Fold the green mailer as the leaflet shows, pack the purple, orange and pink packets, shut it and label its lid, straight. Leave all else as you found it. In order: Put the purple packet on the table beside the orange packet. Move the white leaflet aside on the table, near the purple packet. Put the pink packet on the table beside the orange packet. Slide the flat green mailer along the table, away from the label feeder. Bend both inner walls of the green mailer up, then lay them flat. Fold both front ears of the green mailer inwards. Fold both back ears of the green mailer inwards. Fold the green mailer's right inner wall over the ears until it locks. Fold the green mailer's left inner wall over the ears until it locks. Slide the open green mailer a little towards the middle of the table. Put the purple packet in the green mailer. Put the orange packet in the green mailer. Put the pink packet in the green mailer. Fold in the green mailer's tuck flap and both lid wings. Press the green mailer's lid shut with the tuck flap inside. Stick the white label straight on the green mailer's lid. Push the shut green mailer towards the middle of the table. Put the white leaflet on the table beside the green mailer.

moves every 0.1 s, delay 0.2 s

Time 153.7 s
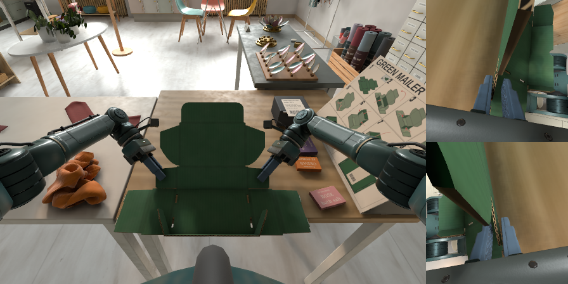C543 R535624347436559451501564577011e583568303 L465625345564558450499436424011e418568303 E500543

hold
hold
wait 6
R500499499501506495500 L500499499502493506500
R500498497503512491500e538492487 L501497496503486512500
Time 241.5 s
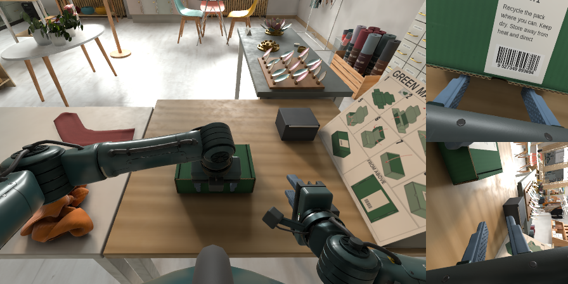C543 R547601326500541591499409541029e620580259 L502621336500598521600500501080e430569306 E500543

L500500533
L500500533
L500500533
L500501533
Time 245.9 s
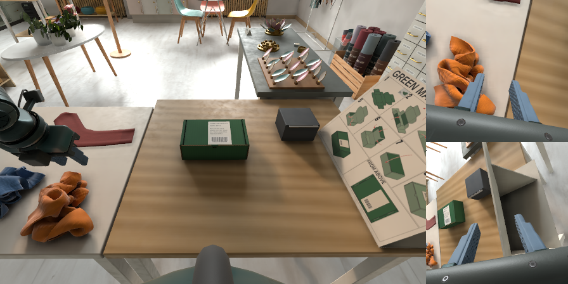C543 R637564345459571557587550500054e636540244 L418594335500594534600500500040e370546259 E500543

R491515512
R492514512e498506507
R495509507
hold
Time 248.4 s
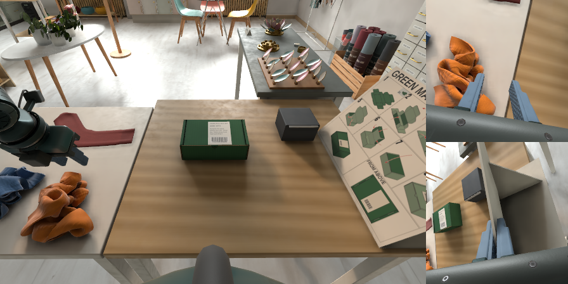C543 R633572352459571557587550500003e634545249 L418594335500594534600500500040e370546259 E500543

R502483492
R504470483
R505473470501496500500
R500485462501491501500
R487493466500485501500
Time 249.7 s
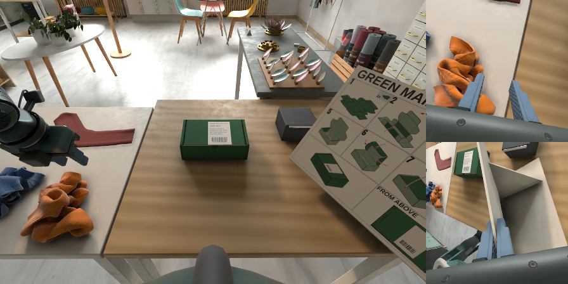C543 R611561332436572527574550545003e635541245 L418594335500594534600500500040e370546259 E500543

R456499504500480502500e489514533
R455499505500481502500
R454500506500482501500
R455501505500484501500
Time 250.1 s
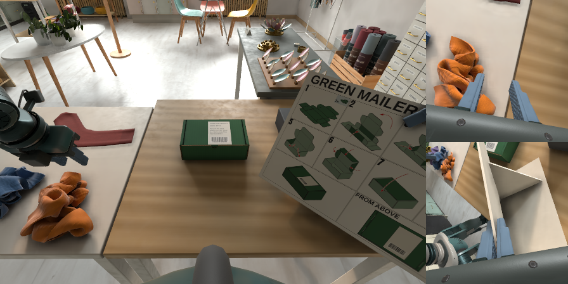C543 R592561333430571505556550566003e631549260 L418594335500594534600500500040e370546259 E500543

R455500505500485502500
R456500505500486501500
R456500506500486501500e478501531
R455501506500487502500e479496528
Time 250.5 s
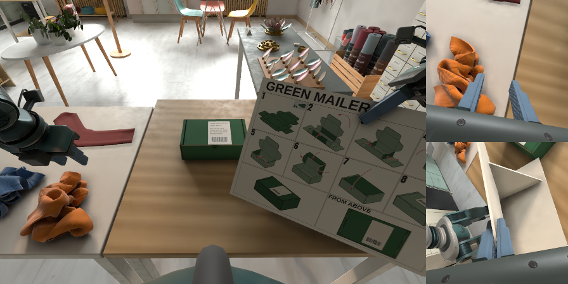C543 R572561335431571487537550579003e623555275 L418594335500594534600500500040e370546259 E500543

R455501506500489501500e476498528
R456501505500490500500e473501528
R456501505499490500500e470502527
R456500505499491501500e469500525
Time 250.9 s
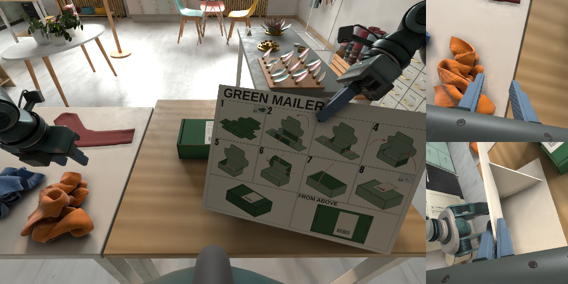C543 R552562338434571474520550584003e613555289 L418594335500594534600500500040e370546259 E500543

R455501505500492501500e469498523 L500500500
R456502505500494501500
R455502504500495500500
R455502504500496500500
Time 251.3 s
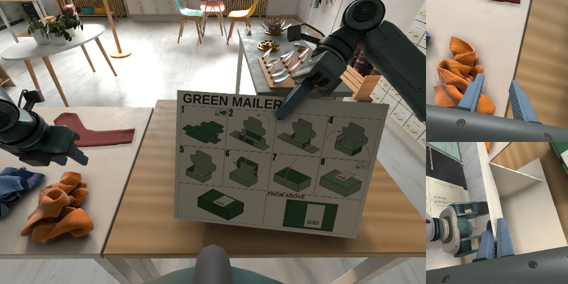C543 R532563340439571464507550586003e600555300 L418594335500594534600500500040e370546259 E500543

R456504504500496501500
R462512503499497501500
R470518502499498500500
R484515501
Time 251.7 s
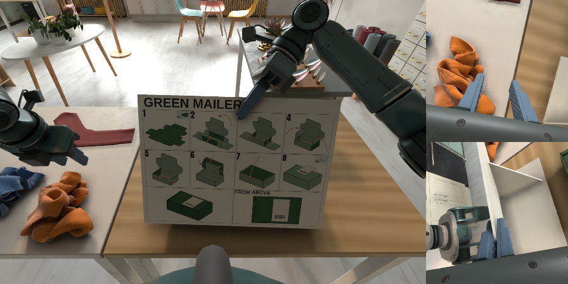C543 R512564342442571460501550587003e585554307 L418594335500594534600500500040e370546259 E500543

R496509500
R501506500
R501505500
R500502500
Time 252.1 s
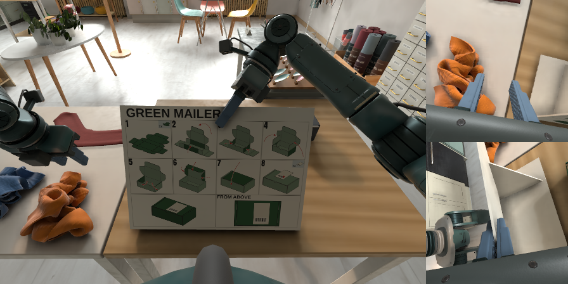C543 R504571343442571459500550587003e579557309 L418594335500594534600500500040e370546259 E500543

hold
hold
R500500500500500500537
hold
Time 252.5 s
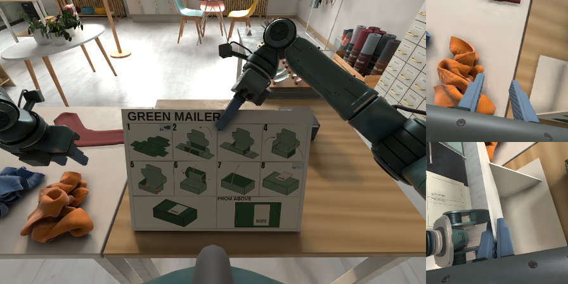C543 R504572343443571459500550587003e579557308 L418594335500594534600500500040e370546259 E500543

hold
hold
hold
hold
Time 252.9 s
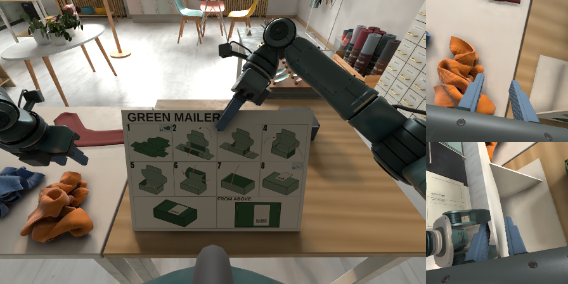C543 R504572343443571459500550587028e579557309 L418594335500594534600500500040e370546259 E500543

hold
hold
R504492502500500500509
R510477507
R516467510500500500512
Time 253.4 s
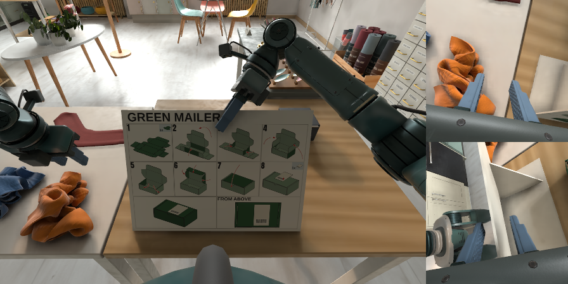C543 R504572343443571459500550587040e579557309 L418594335500594534600500500040e370546259 E500543

R519466508e505475503
R523469504e512473501
R529472499e519477497
R531474495e524479493
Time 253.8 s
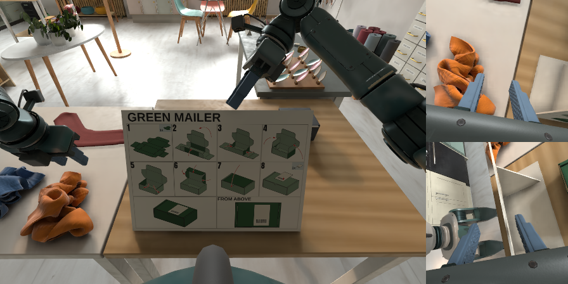C543 R512558346443571459500550587056e580550310 L418594335500594534600500500040e370546259 E500543

R531475494e523480492
R524481495e517485494
R511492498
hold
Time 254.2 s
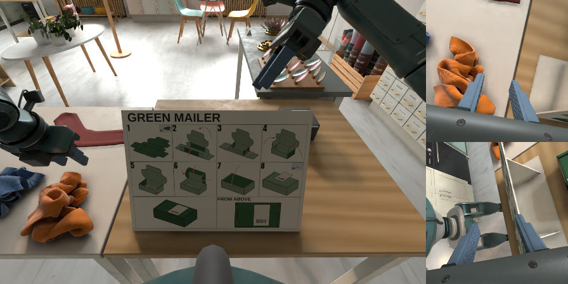C543 R525547344443571459500550587056e589540307 L418594335500594534600500500040e370546259 E500543

hold
R500500500
hold
hold
R500501500
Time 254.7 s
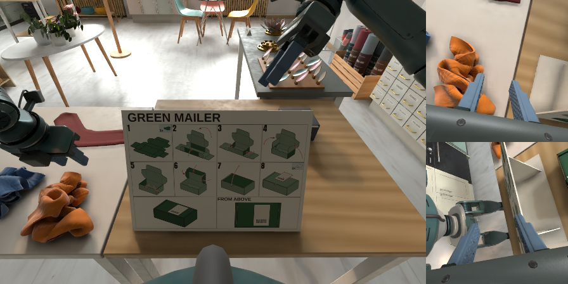C543 R526546344443571459500550587056e591538307 L418594335500594534600500500040e370546259 E500543

hold
hold
hold
hold
hold
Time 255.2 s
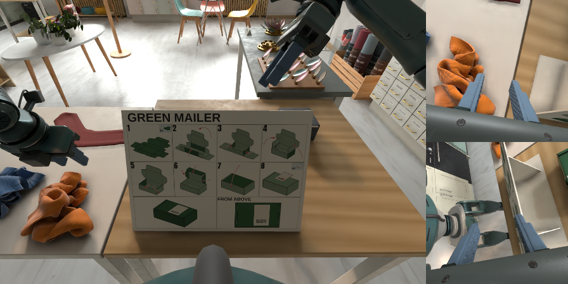C543 R526546344443571459500550587056e591538307 L418594335500594534600500500040e370546259 E500543

hold
hold
hold
hold
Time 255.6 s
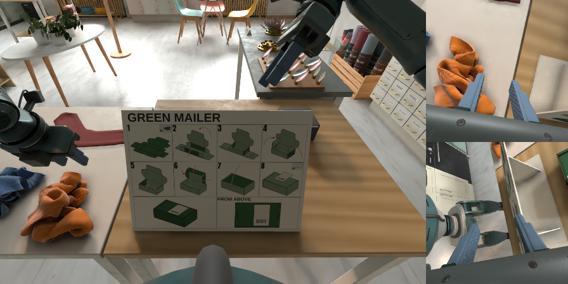C543 R526546344443571459500550587056e591538307 L418594335500594534600500500040e370546259 E500543

hold
hold
hold
hold
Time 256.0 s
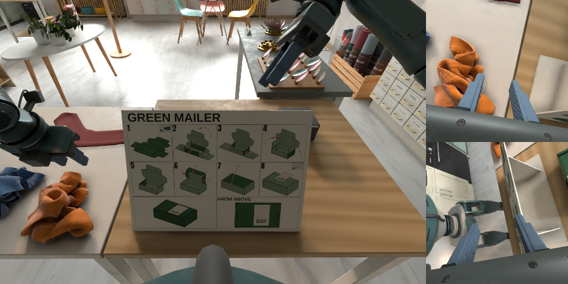C543 R526546344443571459500550587056e591538307 L418594335500594534600500500040e370546259 E500543

done
